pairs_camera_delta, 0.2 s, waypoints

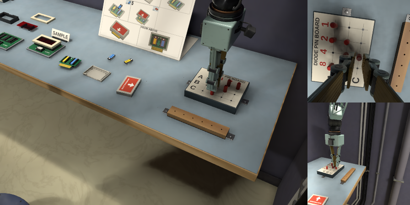R 198 -66 903, 3 71 70, -51 62 -60, 18. Camera 1514, -3 -71 -70

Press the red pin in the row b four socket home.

position x=-2 y=-28 z=-28 rotation rx=+0.0 ry=-0.1 rz=+0.1
